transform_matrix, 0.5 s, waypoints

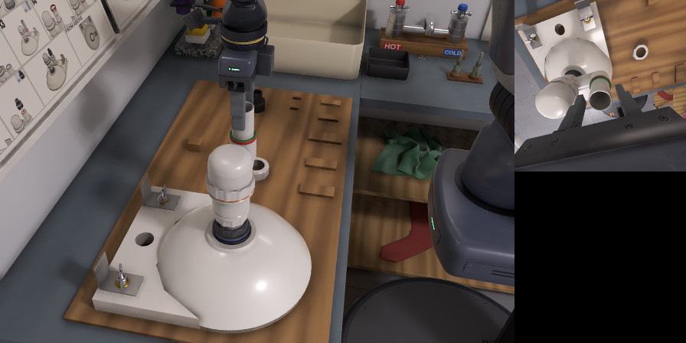R 524 113 1038, 0 0 -100, 2 -100 0, 54. Base. Camera 369 777 1494, 14 -75 -65, -98 -21 2
matrix: 1.000 0.015 0.001 0.524 0.015 -1.000 -0.002 0.113 0.001 0.002 -1.000 1.038; gripper: 0.054
base: 0.000 0.000 0.000

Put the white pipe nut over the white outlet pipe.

matrix: 1.000 0.015 0.000 0.526 0.015 -1.000 -0.002 0.060 0.000 0.002 -1.000 1.085; gripper: 0.070
